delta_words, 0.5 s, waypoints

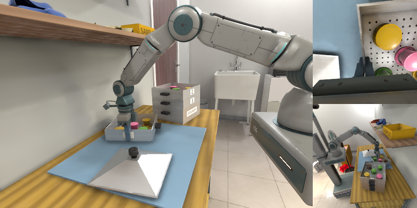R -142 345 714, 1 100 0, 10 0 99, 3. Camera 382, -1 27 96, 100 4 0

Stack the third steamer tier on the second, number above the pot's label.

R right 88 up 147 near 34 ccw 10 close 3
